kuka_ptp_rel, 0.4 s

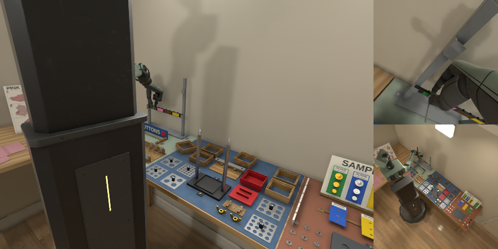R joints 51 40 49 -23 -61 42, 498 -606 164, 0 3 -100, 5 -100 -3, 2, tips 19 41 149, 22 70 150, 8 54 76, -14 51 67. Torso joints 777. Base. Camera -619 157 552, 67 -65 -36, -68 -73 4

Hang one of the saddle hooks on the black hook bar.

PTP_REL {A1 0.00, A2 -0.03, A3 0.06, A4 0.01, A5 -0.03, A6 -0.01}
GRIP(9.0)
SET_thumb({thumb_x -0.3, thumb_y -6.1, thumb_z -0.2})
SET_index({index_x -1.1, index_y 5.6, index_z 0.2})
SET_middle({middle_x 0.0, middle_y -0.1, middle_z 1.4})
SET_ring({ring_x 0.0, ring_y -0.6, ring_z 2.2})
